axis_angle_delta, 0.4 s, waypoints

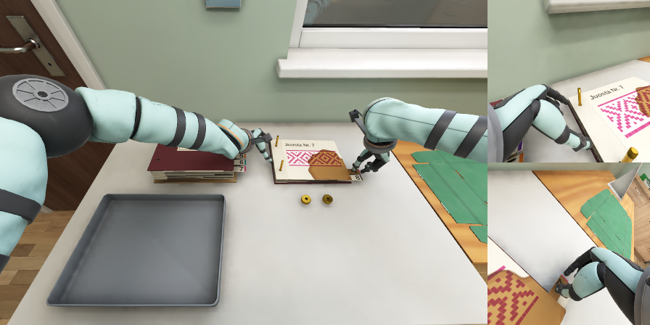R 580 -361 21, 1 27 -96, -1 -96 -27, 10, tips 13 24 104, 13 56 105, 5 37 62. L 658 -98 31, -2 -61 -79, -100 2 0, 48, tips 13 2 105, 12 -81 106, 5 -37 62. Base. Head -2 31. Camera 247 -4 456, 64 -2 -76, -3 -100 1

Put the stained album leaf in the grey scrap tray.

right position: -0.1 0.1 -0.6; rotation: -1.00 0.07 0.05 1.6; gripper: 1.0; thumb: 0.0 0.0 0.0; index: -0.1 0.0 0.0; middle: 0.0 0.0 0.0
left position: 0.0 -0.1 -0.5; rotation: -0.69 -0.09 0.72 0.8; gripper: 4.7; thumb: 0.1 0.0 0.0; index: 0.0 0.0 0.0; middle: 0.0 0.0 0.0
base: 0.0 -0.1 0.0
